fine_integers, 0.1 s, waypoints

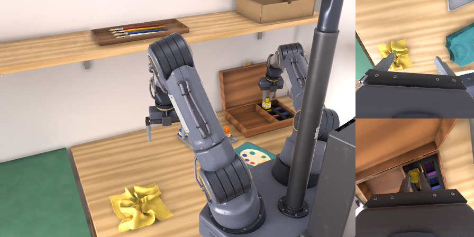R 566 -622 90, 20 -13 -97, -52 -86 0, 23. L 447 103 232, 6 -4 -100, -53 -85 0, 110. Base. Camera -443 749 962, 68 -53 -51, -63 -78 -2
56628,-62249,8962,29395,-8210,3588,2301,44699,10337,23209,29983,-8599,1106,11000,0,0,0

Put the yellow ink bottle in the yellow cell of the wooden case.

56453,-62104,8545,29574,-7885,3543,1879,44723,10416,23207,29987,-8601,1105,11000,89,1,-6
